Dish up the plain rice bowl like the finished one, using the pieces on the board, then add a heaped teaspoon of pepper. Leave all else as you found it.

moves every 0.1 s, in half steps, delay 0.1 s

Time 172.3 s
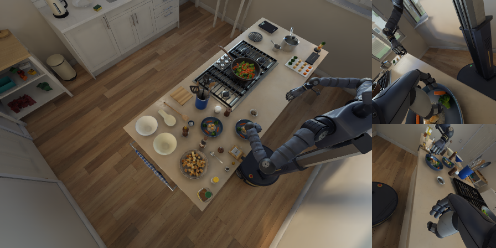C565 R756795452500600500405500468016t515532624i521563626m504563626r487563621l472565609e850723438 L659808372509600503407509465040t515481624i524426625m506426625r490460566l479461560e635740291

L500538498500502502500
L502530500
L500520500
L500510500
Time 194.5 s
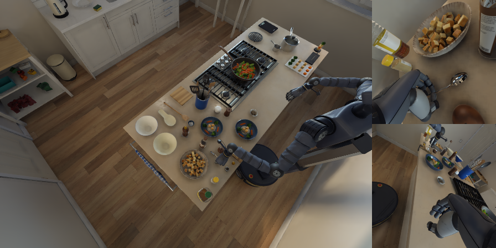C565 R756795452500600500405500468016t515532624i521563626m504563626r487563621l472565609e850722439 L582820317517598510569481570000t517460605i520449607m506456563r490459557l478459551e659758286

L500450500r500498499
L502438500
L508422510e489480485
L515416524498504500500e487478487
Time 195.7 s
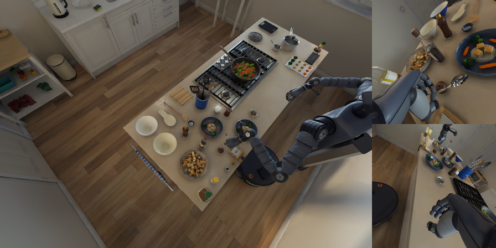C565 R756795452500600500405500468016t515532624i521563626m504563626r487563621l472565609e850722439 L601795348506600496599494512000t517460605i520449607m506455562r490457556l478458551e656749278

L556488585498554510500
L554490584498554510500
L555490583496552507500e458486521
L555492583498552508500e452484528
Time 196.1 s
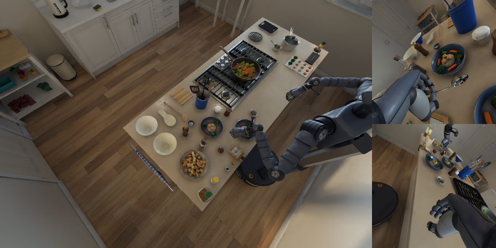C565 R757795452500600500405500468016t515532624i521563626m504563626r487563621l472565609e850722439 L613792366497600492596501471000t517460605i520449607m506455562r490457556l478458551e649747282

L554494584500554508500
L555494583502554509500t504485491i503515489
L555494581507552506500
L555496581509552504500
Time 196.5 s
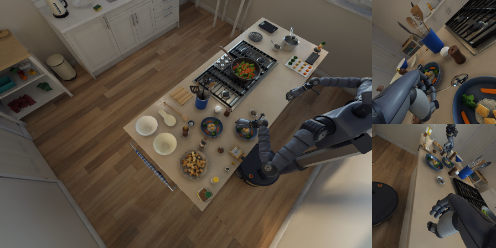C565 R756795452500600500405500468016t515532624i521563626m504563626r487563621l472565609e850722439 L626791387487599498573508432000t517460605i520449607m506455562r490457556l478458551e640746289

L553498580509554504500
L553500582509554504500
L553502582511554505500
L553502582511552505500
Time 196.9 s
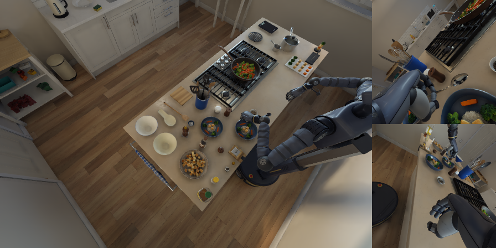C565 R756795452500600500405500468016t515532624i521563626m504563626r487563621l472565609e850722439 L637791403484598509544515412000t517460605i520449607m506455562r490457556l478458551e635747298

L551504582509552504500
L553504582509554504500
L551504582511554505500
L549504579511554505500
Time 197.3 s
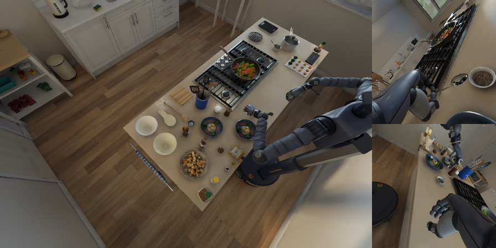C565 R756795452500600500405500468016t515532624i521563626m504563626r487563621l472565609e850722439 L648792421486597521505522403000t517460605i520449607m506455562r490457556l478458551e631750310

L545504572509552504500
L539506562510548502500
L529520550508532502500
L520536538504516499500
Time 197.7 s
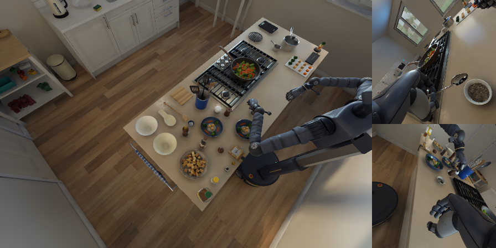C565 R756795452500600500405500468016t515532624i521563626m504563626r487563621l472565609e850722439 L657795435491595530472527408000t517460605i520449607m506455562r490457556l478458551e628750323

L512542521
L504536507500502500500
L500522500
hold
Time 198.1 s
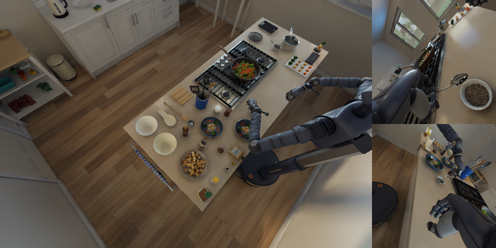C565 R756795452500600500405500468016t515532624i521563626m504563626r487563621l472565609e850722439 L659802438492595531469527409000t517460605i520449607m506455562r490457556l478458551e630754325

hold
hold
L499518504498498501500
L500538508495498503500
L502546511
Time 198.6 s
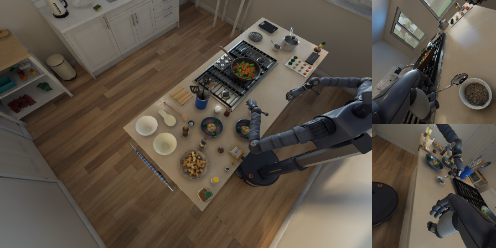C565 R756795452500600500405500468016t515532624i521563626m504563626r487563621l472565609e850722439 L658806438491595529470525408000t517460605i520449607m506455562r490457556l478458551e632756327

L501542513
L502538509500498498500
L501530504499498498500
L501522496499500498500
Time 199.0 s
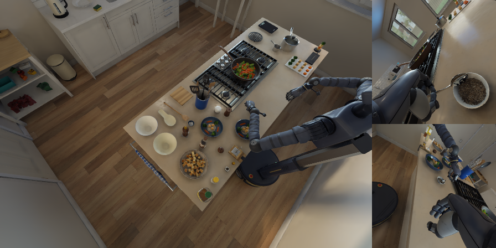C565 R756795452500600500405500468016t515532624i521563626m504563626r487563621l472565609e850722439 L659814440491595528471525408000t517460605i520449607m506455562r490457556l478458551e635759329

L498512491
L496506483
L493500478
L493498476
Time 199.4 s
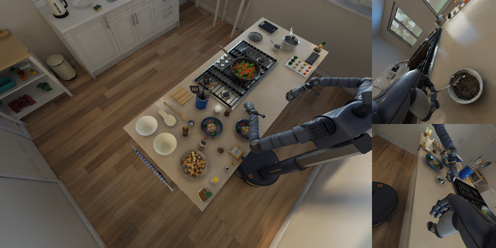C565 R756795452500600500405500468016t515532624i521563626m504563626r487563621l472565609e850722439 L658816438492596528471525408000t518460605i520449607m506455562r490457556l478458551e634758326

L494500474
L494500474
L495500476498500501500
L497502487485496505500
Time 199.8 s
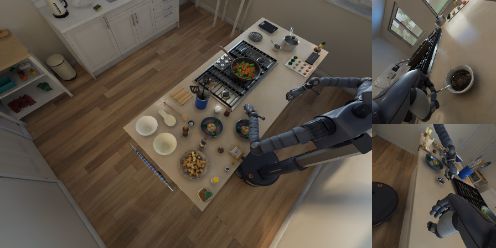C565 R756795452500600500405500468016t515532624i521563626m504563626r487563621l472565609e850722439 L657816432492596528471525408000t518460605i520449607m506455562r490457556l478458551e633756322

L499504498470492507500
L501502502463492510500t504485492i503515488
L501502502461492509500
L500502502461492509500
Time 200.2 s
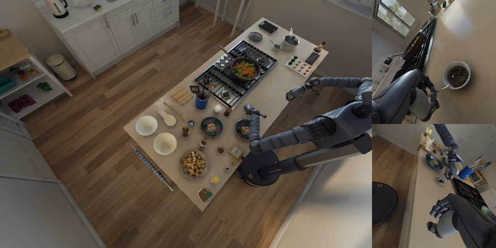C565 R756795452500600500405500468016t515532624i521563626m504563626r487563621l472565609e850722439 L656817430485599506475502403000t518460605i520449607m506455562r490457556l478458551e633758331

L500504500461492509500
L500504500461492509500
L500502500463492510500
L500502502463492510500
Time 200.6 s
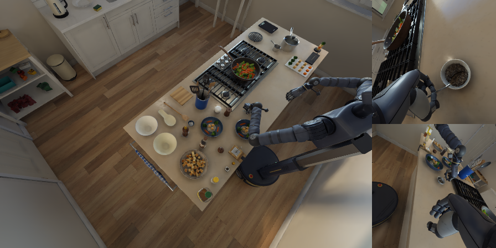C565 R756795451500600500405500468016t515532624i521563626m504563626r487563621l472565609e850722439 L656818429479595476482472406000t518460605i520449607m506455562r490457556l478458551e636759345

L502504500463492510500
L502502500463492508500
L500502500463492508500
L500502502463492510500
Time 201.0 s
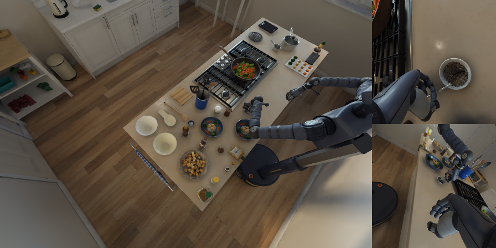C565 R756795452500600500405500468016t515532624i521563626m504563626r487563621l472565609e850722439 L656818429476583449490446416000t518460605i520449607m506455562r490457556l478458551e640759359

L501502502463492508500
L501500502466494506500
L501498504466494506500
L503496507474496504500
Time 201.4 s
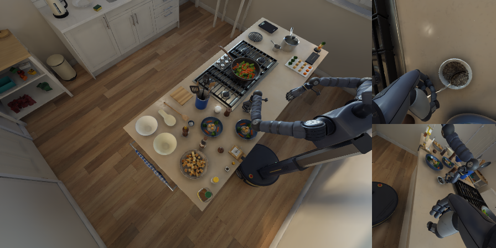C565 R756795452500600500405500468016t515532624i521563626m504563626r487563621l472565609e850722439 L656818428475564428498425434000t518460605i520449607m506455562r490457556l478458551e647757373

L503494507484498500500
L501496504488498497500
L501496504489498495500
L501496504485500494500
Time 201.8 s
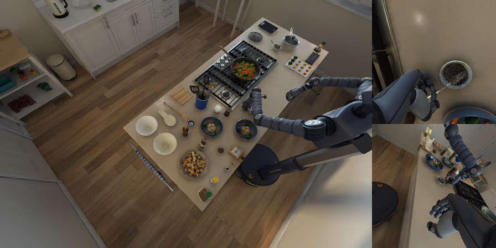C565 R756795452500600500405500468016t515532624i521563626m504563626r487563621l472565609e850722439 L657816429477554419499417445000t518460605i520449607m506455562r490457556l478458551e651755380

L501496506483500492500
L501496506484498490500
L501494506484498490500
L501492504479500485500
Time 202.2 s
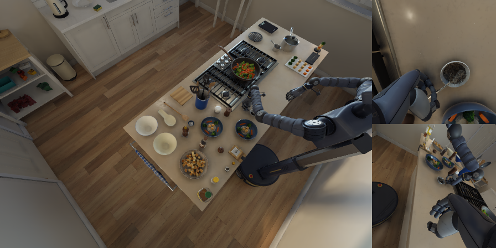C565 R756795452500600500405500468016t515532624i521563626m504563626r487563621l472565609e850722439 L657815430481545412494411456000t519460605i520449607m506455562r490457556l478458551e656752387

L501486506476502480500
L503474507482502481500
L503462507489500487500
L501456504495500495500
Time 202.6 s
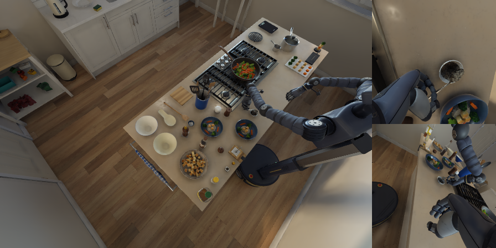C565 R757795452500600500405500468016t515532624i521563626m504563626r487563621l472565609e850722439 L658810431486533407481407469000t519460605i520449607m506455562r490457556l478458551e662746396

L500456502e477488495
L498456500e471488493
L500458502e474484496
L501476502
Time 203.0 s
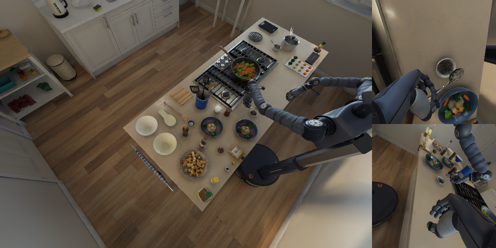C565 R756795451500600500405500468016t515532624i521563626m504563626r487563621l472565609e850722439 L658801432486533407480407470000t519460605i520449607m506455562r490457556l478458551e656744394

hold
hold
hold
hold
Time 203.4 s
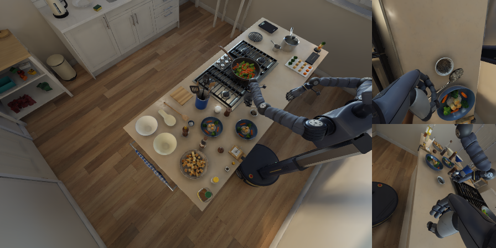C565 R757795452500600500405500468016t515532624i521563626m504563626r487563621l472565609e850722439 L658799432486532406481406471000t519460605i520449607m506455562r490457556l478458551e656743395

hold
hold
L493500486500496498500
L486500472500492498500e462504471
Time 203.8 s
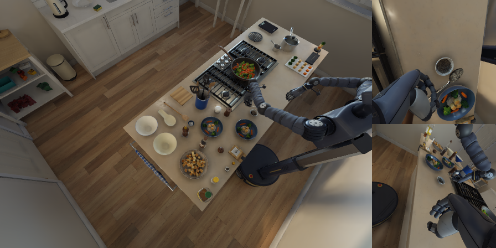C565 R756795452500600500405500468016t515532624i521563626m504563626r487563621l472565609e850722439 L658799432486532406480406470000t519460605i520449607m506455562r490457556l478458551e654744393

L474500451499486496500e440502451
L464500434499480494500e429506434
L455502420499476494500e419502417
L452502413499474494500e416486411
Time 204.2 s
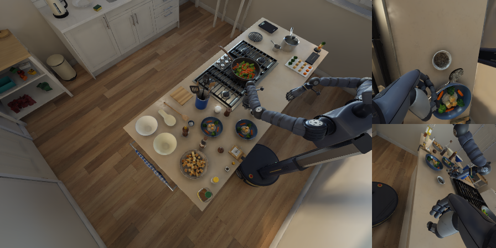C565 R756795452500600500405500468016t515532624i521563626m504563626r487563621l472565609e850722439 L652799420498533406481407468000t519460605i520449607m506455562r490457556l478458551e639744379

L453502409498472491500e419472407
L453502409500472492500e427464407
L453502409500472492500e441470402
L455502411500472492500e455478401
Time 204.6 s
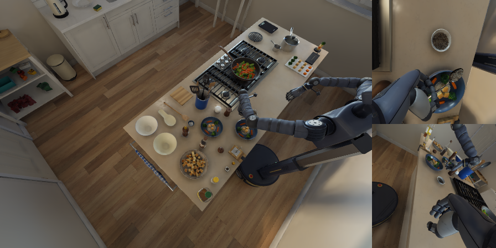C565 R756795452500600500405500468016t515532624i521563626m504563626r487563621l472565609e850722439 L643799400519532407483408465000t519460605i520449607m506455562r490457556l478458551e624738359

L457502418502474492500
L461502427501478494500
L469500439501482494500
L476500451501484496500
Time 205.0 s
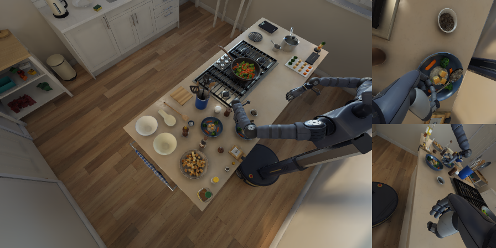C565 R756795451500600500405500468016t515532624i521563626m504563626r487563621l472565609e850722439 L634800383537531413485409461000t519460605i520449607m506455562r490457556l478458551e618734341

L483500465500488498500
L489500477499494498500
L494500488
L497500497500498500500
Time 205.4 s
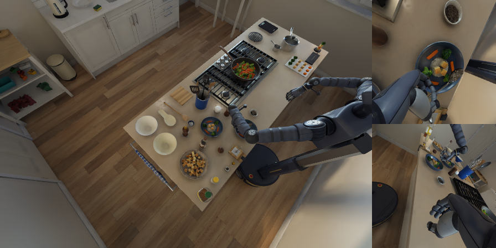C565 R756795451500600500405500468016t515532624i521563626m504563626r487563621l472565609e850722439 L631800376544530416486410460000t519460605i520449607m506455562r490457556l478458551e617732335

hold
hold
hold
hold
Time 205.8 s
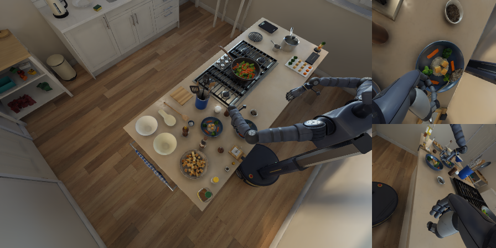C565 R756795452500600500405500468016t515532624i521563626m504563626r487563621l472565609e850722439 L631800376545531416486410460000t519460605i520449607m506455562r490457556l478458551e617732335

hold
hold
hold
hold
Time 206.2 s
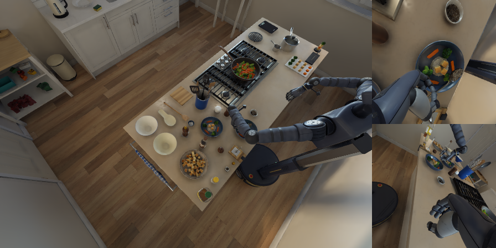C565 R756795452500600500405500468016t515532624i521563626m504563626r487563621l472565609e850722439 L631800376545531416486410460000t519460605i520449607m506455562r490457556l478458551e617732335

L500504500515500514500
L498508501528498529500t502486492i504516487
L498508501533500534500
L498508501535502535500
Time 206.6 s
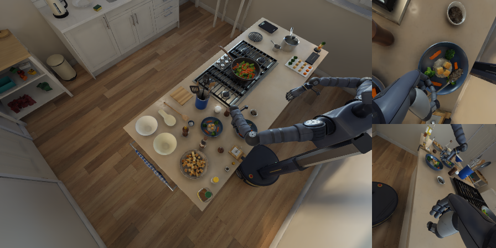C565 R756795452500600500405500468016t515532624i521563626m504563626r487563621l472565609e850722439 L631802377540548422499415448000t519460605i519449607m506455562r490457556l478458551e615727327

L500506502535502535500
L500506502535502533500
L500506502540504530500
L500506502544508525500
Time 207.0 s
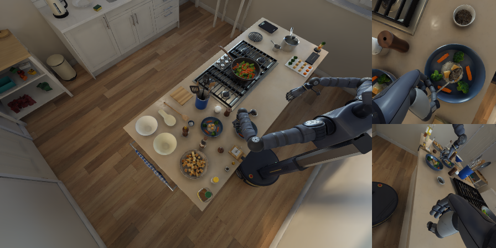C565 R756795452500600500405500468016t515532624i521563626m504563626r487563621l472565609e850722439 L629805378519578441519438424000t519460606i519449607m506455562r490457556l478458551e615718316

L500504502546508523500
L500504502548506523500
L502504500546508521500
L502502500543508520500
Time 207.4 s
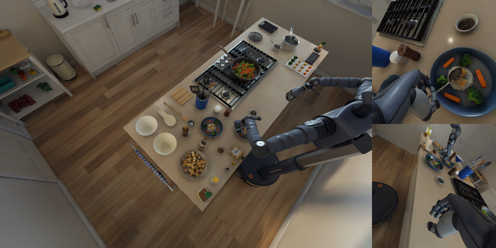C565 R756795451500600500405500468016t515532624i521563626m504563626r487563621l472565609e850722439 L629806380503594467522467408000t519460606i519449606m506455562r490457556l478458551e616708306

L501500502539506517500
L502498500536506514500
L500498498532506514500
L499498498532506514500
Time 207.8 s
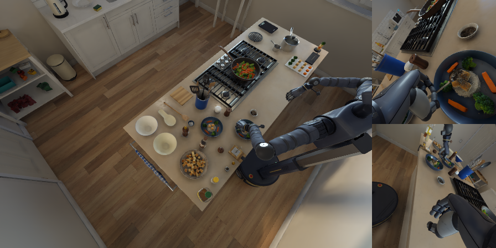C565 R756795452500600500405500468016t515532624i521563626m504563626r487563621l472565609e850722439 L629806381490599494519496402000t519460606i519449607m506455562r490457556l478458551e617703303

L500498498532506514500
L500496500534506514500
L500496500537506517500
L502498499543508518500
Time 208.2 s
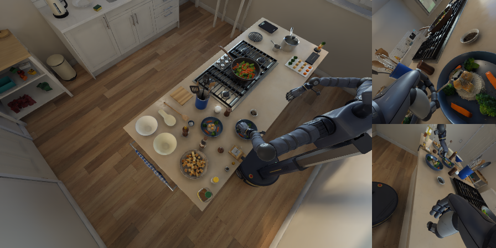C565 R756795452500600500405500468016t515532624i521563626m504563626r487563621l472565609e850722439 L628806381480596519514522403000t519460606i519449607m506455562r490457556l478458551e617704303

L504498499536508514500
L504498501519504506500
hold
hold
